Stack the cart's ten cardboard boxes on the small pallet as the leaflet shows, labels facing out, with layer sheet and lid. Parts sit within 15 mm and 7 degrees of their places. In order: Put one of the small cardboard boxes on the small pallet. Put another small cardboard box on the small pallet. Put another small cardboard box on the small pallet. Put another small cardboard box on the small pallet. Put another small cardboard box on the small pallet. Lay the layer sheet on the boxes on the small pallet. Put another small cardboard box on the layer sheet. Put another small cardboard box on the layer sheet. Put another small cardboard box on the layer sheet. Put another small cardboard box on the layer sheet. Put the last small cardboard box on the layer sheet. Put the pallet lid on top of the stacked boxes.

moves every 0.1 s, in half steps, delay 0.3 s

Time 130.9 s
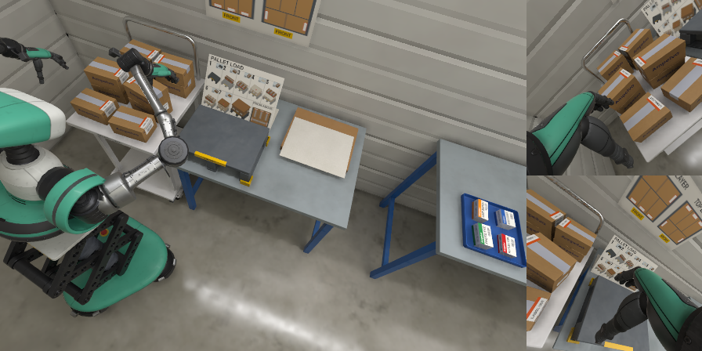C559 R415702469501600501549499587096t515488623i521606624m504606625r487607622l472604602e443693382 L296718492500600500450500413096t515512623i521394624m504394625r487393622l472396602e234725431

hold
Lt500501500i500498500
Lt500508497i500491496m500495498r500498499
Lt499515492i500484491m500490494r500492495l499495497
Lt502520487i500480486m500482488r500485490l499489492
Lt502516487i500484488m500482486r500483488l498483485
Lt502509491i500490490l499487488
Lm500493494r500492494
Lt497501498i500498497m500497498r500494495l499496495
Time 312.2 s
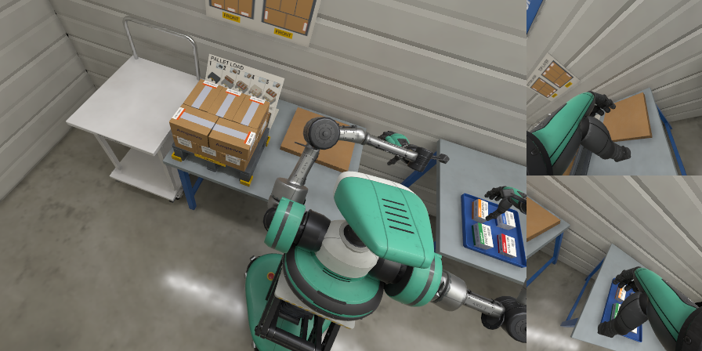C559 R721698348500600500543500590080t515499625i521594626m504594625r488595622l473596607e702702261 L645705406501597524498524403080t515501625i521406626m504406625r487405622l472404607e557655382

B506476505
B504480504
B503484503
B503489502
B502493502
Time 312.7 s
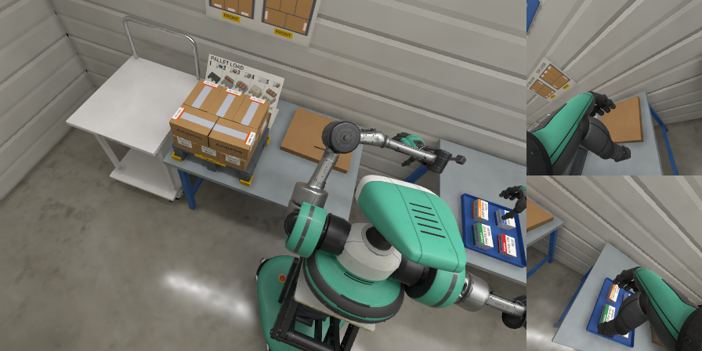C559 R736698349500600500542500591080t515499625i521594626m504594625r488595622l473596607e719702262 L659705405500597524500524403080t515501625i521406626m504406625r487405622l472404607e572655379

hold
hold
hold
R482514519 L479512516500502500500
R470532540 L459528534497504501500
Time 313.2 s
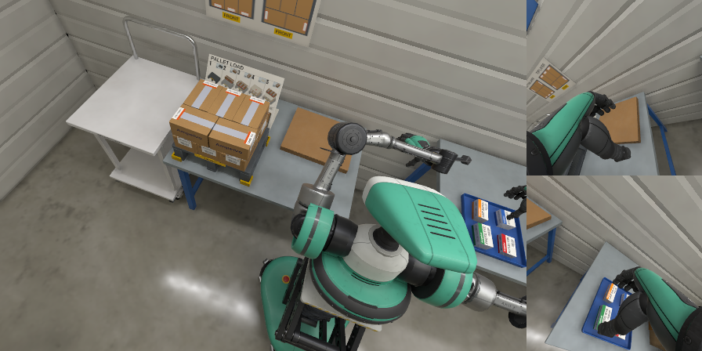C559 R740698349500600500541500591080t515499625i521594626m504594625r488595622l473596607e725702262 L662705405500597524500524403080t515501625i521406626m504406625r487405622l472404607e577655378

R459540550 L449536544496504500500
R454538554 L445536547496504500500
R451546560 L438542550497506501500e436514525
R444552567 L432548557496506502500e426518524
R440556571 L427550561495506501500e424524523
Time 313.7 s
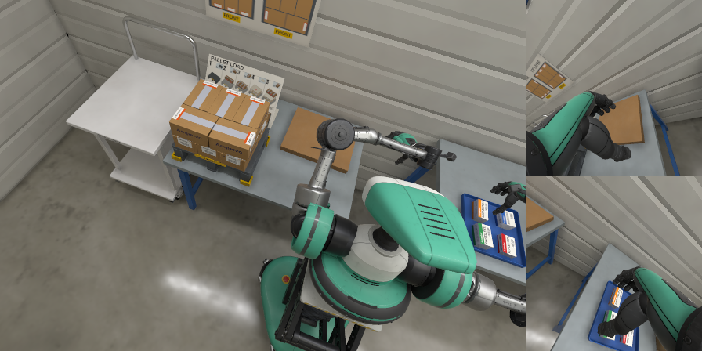C559 R733704358501600500541500591080t515499625i521594626m504594625r488595622l473596607e726701264 L654711412501597522498522403080t515501625i521406626m504406625r487405622l472404607e569657383

R440558574 L424552562495506501500e421530521
R440556574 L424550562496506500500e424532516
R440558571 L424552562495506501500e424534511
R441558572 L426552563495506501500e430536508
R441556572 L427552561496506500500e435536504
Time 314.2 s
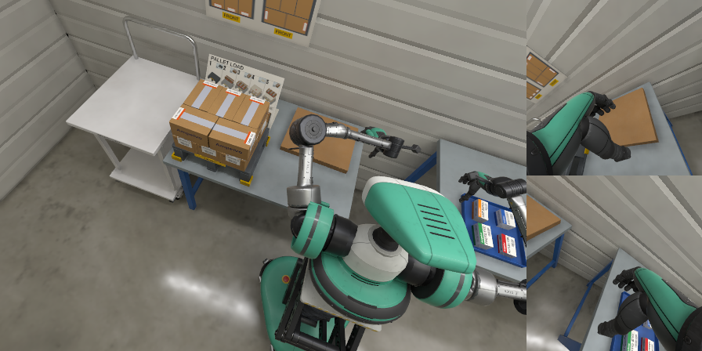C559 R718719376500600499541500591080t515499625i521594626m504594625r488595622l473596607e729698274 L635724427501598518492518402080t515501625i521406626m504406625r487405622l472404607e550663389

R440556574 L425552560497506501500e436536499
R440556574 L425550560496506502500e439538497
R441558572 L424550562495506501500e444534493
R441558572500498500500 L424552562496506500500e447538492
R443556573 L427550561497506501500e452550495
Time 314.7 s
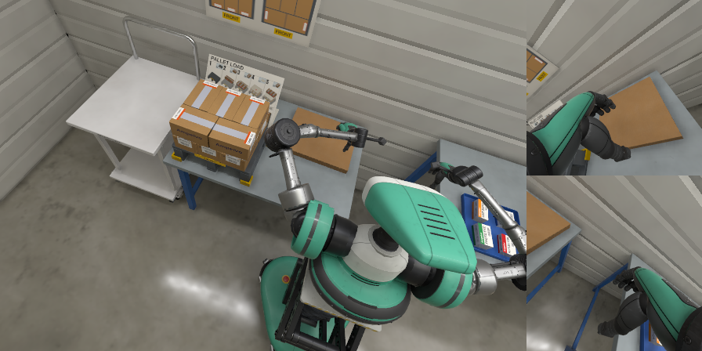C559 R702734396500600500541500591080t515499625i521594626m504594625r488595622l473596607e730695295 L615738444501599514486514402080t515501625i521406626m504406625r487405622l472404607e531673391

R441554572503500499500e470506587 L425550560497506501500
R441558572 L424552562496508500500
R442552575 L426548563496508500500
R442556575 L425552560496506500500e482542499
R443556573 L425552560497506501500
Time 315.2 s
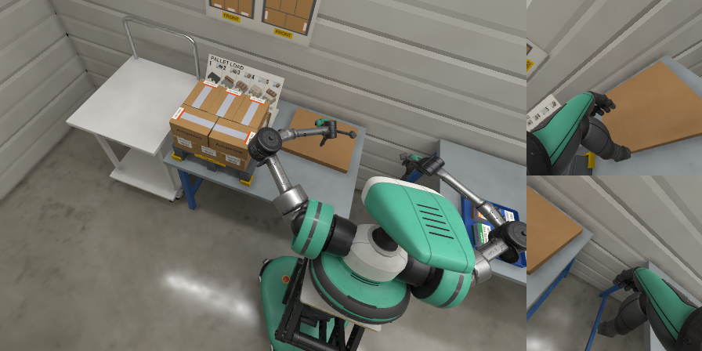C559 R686750415500600499540501592080t515499625i521594626m504594625r488595622l473596607e724697319 L595752460501600509479509403080t515501625i521406626m504406625r487405622l472404607e518684389

R443556573 L425550560497506501500
R443554573 L427548561497506501500
R444554572 L428550560497506501500
R448552569 L432548557496506502500
R456544560 L441538549497504501500
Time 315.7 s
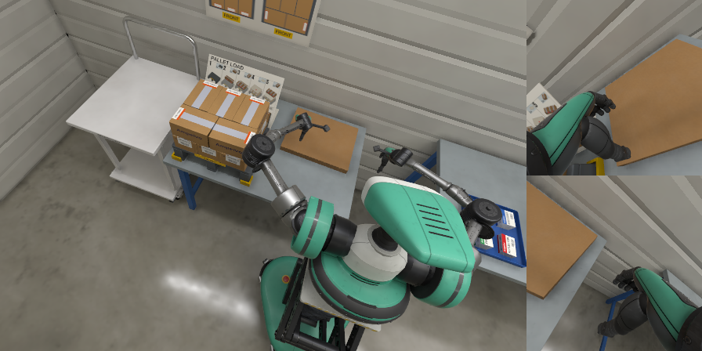C559 R670765435500600499540501592080t515499625i521594626m504594625r488595622l473596607e710703341 L575766476501600504473505404080t515501625i521406626m504406625r487405622l472404607e514694389

R464534549503498499500 L452532539497504501500
R468530544 L456528535
R471526538 L463526532500504500500
R483516525 L474516520
R497504510
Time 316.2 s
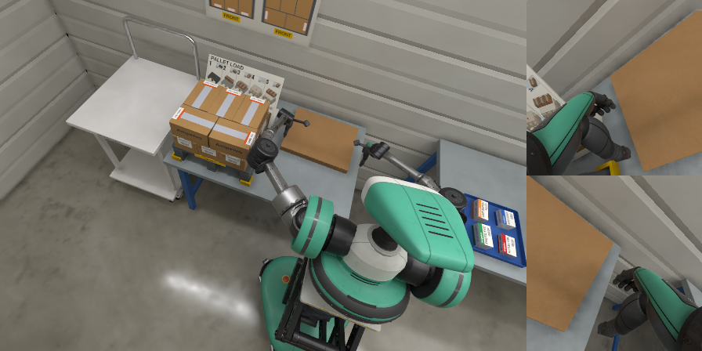C559 R657777451500600499539501592080t515499625i521594626m504594625r488595622l473596607e691711355 L559778489500600500469500405080t515501625i521406626m504406625r487405622l472404607e518702392

hold
hold
hold
hold
L499500502
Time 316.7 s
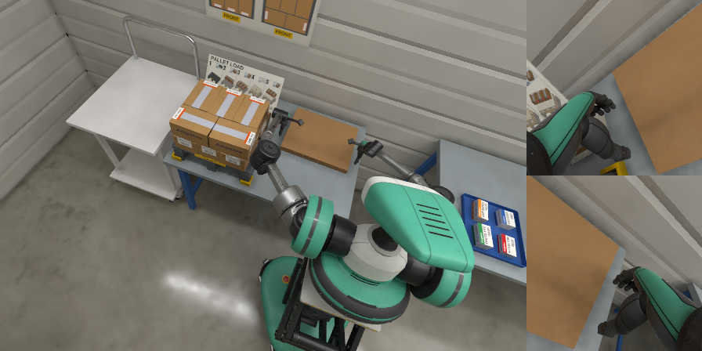C559 R654780455500600500539500592080t515499625i521594626m504594625r488595622l473596607e682714358 L555780493501600501467501406080t515501625i521406626m504406625r487405622l472404607e521707393

hold
hold
R500518500 L502518497499500502500e510502503
R503536499 L503538495e516510505
R501550498 L502554497
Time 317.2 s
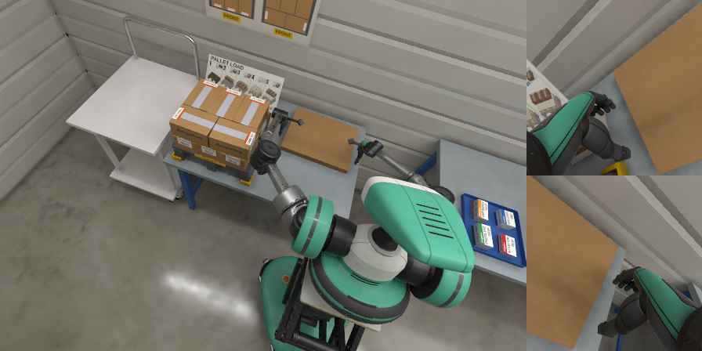C559 R654780455500600500539500592080t515499625i521594626m504594625r488595622l473596607e682714358 L555781493501600501467501405080t515501625i521406626m504406625r487405622l472404607e521707393

R501554498500502500500 L499560497
R501548498 L501552498
R500532500 L500534500
R492516502 L509516496
R486504504 L514504492
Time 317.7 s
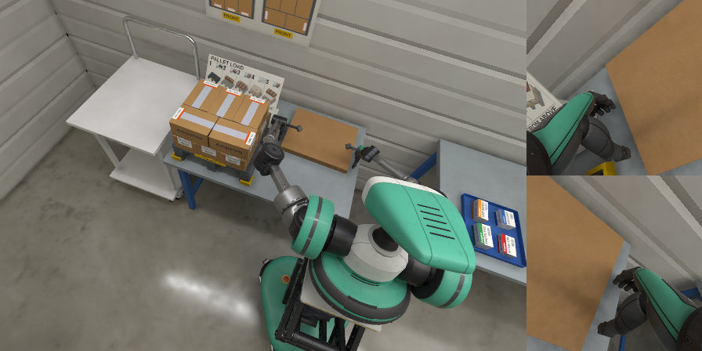C559 R654791455500600500540500592080t515499625i521594626m504594625r488595622l473596607e679718358 L555793492500600500467500406080t515501625i521406626m504406625r487405622l472404607e525711394

R483498506 L516498493
R485498505 L513498494
R488500505 L512500495
R489500503 L511500497
L509500496
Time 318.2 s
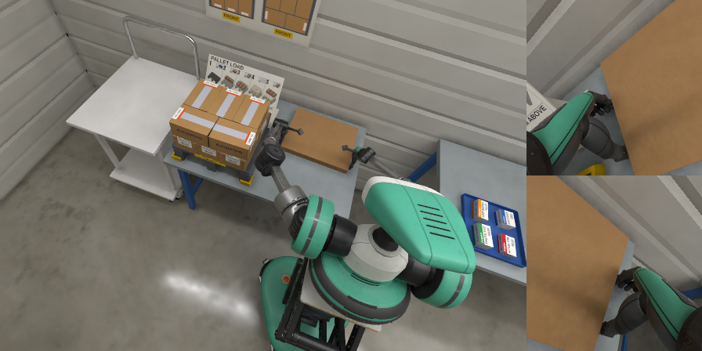C559 R652794456500600500540500592080t515499625i521594626m504594625r488595622l473596607e675721358 L558796491500600500467500405080t515501625i521406626m504406625r487405622l472404607e527713395

R492496502i502500500 L508498498
R493486500t502500500 L508486498i503500500
R493472500t503500500i503500500 L508474498t502501500
R493462500 L508462498
R493460500i503500500 L506460497t503501500i503501500
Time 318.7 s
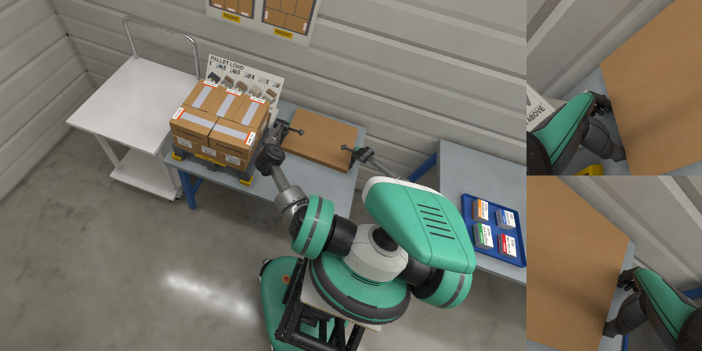C559 R651794457500600500541500591080t513499624i519594625m504594625r488595622l473596607e673721359 L558796491500600500468500405080t514500625i519405625m504406625r487405622l472404607e526713395

R493462500t503499500i503500500 L506464497e493476500
R493472500t504499500 L508474498t503500499i504500500
R493484500 L508484498
R493492500i503501500
Lt502501500
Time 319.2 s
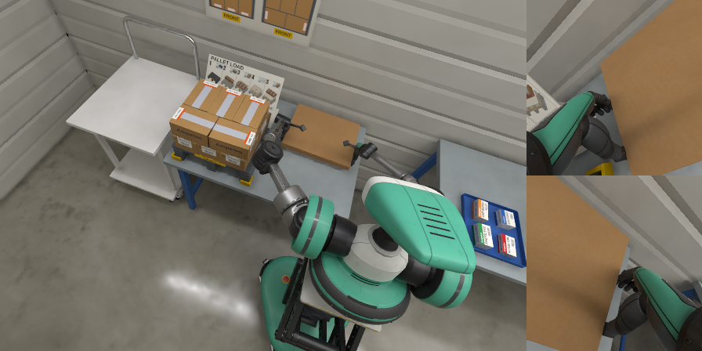C559 R651786457500600500541500591079t514499624i520594625m504594625r488595622l473596607e676717359 L558787491500600500468500405080t514501625i520407625m504406625r487405622l472404607e523708394

Rt504500500
R491494499 L508494498
R491474499 L509474496t502501500i503499500
R493450500 L511450497
R493428500 L510428499
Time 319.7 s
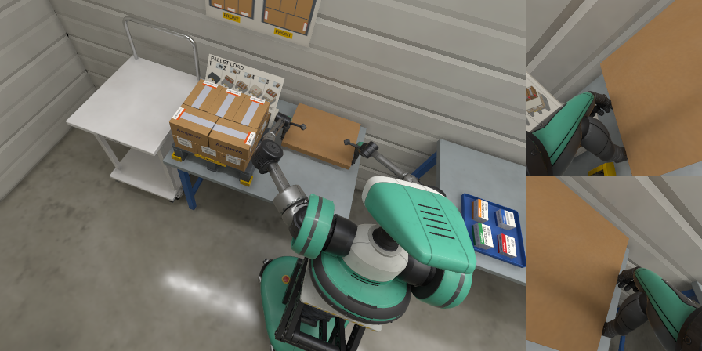C559 R651785457500600500541500591079t515499624i521594625m504594625r488595622l473596607e676716359 L558786491500600500468500405079t515500624i521406625m504406625r487405622l472404607e523707394

R491416499 L509418496t502501501
R491406499i503501499 L509406496e484458491
R492400502 L508400498i504499500e490458494
R492396502 L508396498t502501500e492460493
R491394499i502502500 L509394496
